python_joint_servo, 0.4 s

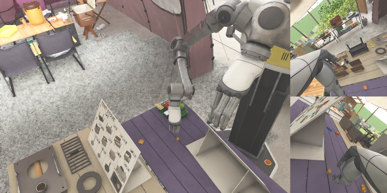R joints -2 49 -42 115 23 -41 17, 446 -261 79, 2 1 -100, 82 58 2, 15, tips 15 28 134, 17 73 135, 6 47 80, -11 43 72. L joints 91 44 -59 110 67 -97 80, 659 45 623, 0 0 -100, -100 0 0, 104, tips 9 10 133, 25 -112 135, 7 -113 135, -11 -113 131. Torso joints 840. Base. Camera 1090 191 1057, -51 -54 -67, -68 73 -7
right.servo_j([-0.036, 0.859, -0.730, 2.014, 0.399, -0.717, 0.294])
right.gripper.move(0.015)
right.move_thumb(0.015, 0.028, 0.134)
right.move_index(0.017, 0.073, 0.135)
right.move_middle(0.006, 0.047, 0.080)
right.move_ring(-0.011, 0.043, 0.072)
left.servo_j([1.592, 0.776, -1.036, 1.914, 1.161, -1.696, 1.398])
left.gripper.move(0.104)
left.move_thumb(0.009, 0.010, 0.133)
left.move_index(0.025, -0.112, 0.135)
left.move_middle(0.007, -0.113, 0.135)
left.move_ring(-0.011, -0.113, 0.131)
torso.move(0.840)
base.move(0.000, 0.000, 0.000)

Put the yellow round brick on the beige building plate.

right.servo_j([-0.016, 0.778, -0.763, 1.905, 0.370, -0.685, 0.271])
right.gripper.move(0.011)
right.move_thumb(0.015, 0.033, 0.134)
right.move_index(0.016, 0.070, 0.135)
right.move_middle(0.007, 0.047, 0.080)
right.move_ring(-0.011, 0.043, 0.071)
